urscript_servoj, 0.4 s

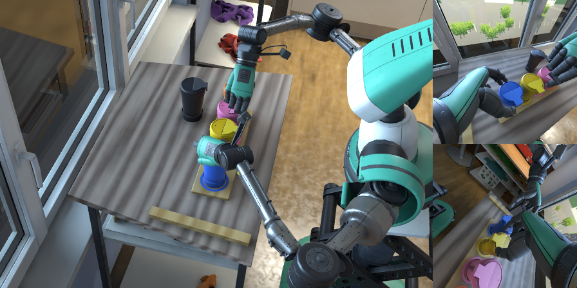R joints 109 49 -79 106 117 -72 -36, 462 -64 216, 7 0 -100, -5 100 0, 29, tips 15 16 124, 15 77 125, 6 44 74, -10 40 65, -21 39 60. L joints 112 67 -94 121 95 -43 60, 492 78 194, -16 -63 -76, -98 18 6, 65, tips 15 -8 125, 24 -87 126, 6 -88 125, -10 -40 66, -21 -39 60. Torso joints 182. Base. Camera 312 1131 1333, 12 -68 -72, -97 -23 5
servoj([1.8996, 0.8589, -1.3792, 1.8535, 2.0453, -1.2529, -0.6347]) # right
rq_move(178) # right
set_thumb([0.015, 0.016, 0.124]) # right
set_index([0.015, 0.077, 0.125]) # right
set_middle([0.006, 0.044, 0.074]) # right
set_ring([-0.010, 0.040, 0.065]) # right
set_little([-0.021, 0.039, 0.060]) # right
servoj([1.9592, 1.1716, -1.6359, 2.1156, 1.6609, -0.7501, 1.0444]) # left
rq_move(81) # left
set_thumb([0.015, -0.008, 0.125]) # left
set_index([0.024, -0.087, 0.126]) # left
set_middle([0.006, -0.088, 0.125]) # left
set_ring([-0.010, -0.040, 0.066]) # left
set_little([-0.021, -0.039, 0.060]) # left
set_torso([0.182])
set_base([0.000, 0.000, 0.0000])

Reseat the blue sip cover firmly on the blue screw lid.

servoj([1.9042, 0.9327, -1.3641, 1.8542, 2.0854, -1.3059, -0.6929]) # right
rq_move(177) # right
set_ring([-0.010, 0.040, 0.066]) # right
set_little([-0.021, 0.039, 0.059]) # right
servoj([2.2557, 0.7708, -1.7056, 2.1941, 1.3557, -1.3525, 1.5090]) # left
rq_move(121) # left
set_thumb([0.015, -0.011, 0.125]) # left
set_index([0.023, -0.084, 0.126]) # left
set_middle([0.006, -0.083, 0.125]) # left
set_ring([-0.010, -0.041, 0.066]) # left
set_little([-0.021, -0.038, 0.060]) # left
set_base([0.000, 0.000, 0.0002])
